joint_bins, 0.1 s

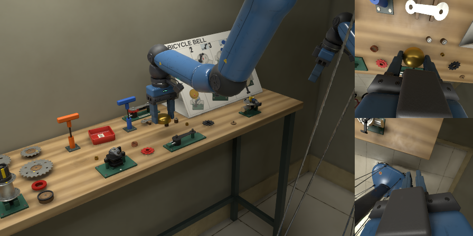R joints 18 -1 115 17 -101 -51, 460 -271 133, 27 21 -94, 62 -79 1, 14. L joints 12 21 75 0 -96 -4, 555 319 63, 0 0 -100, 14 -99 0, 56. Torso joints 801. Base. Camera -516 733 603, 83 -36 -43, -42 -91 -4

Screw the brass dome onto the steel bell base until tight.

128 128 128 128 128 128 37 120 126 136 128 122 161 136 128 128 128 128
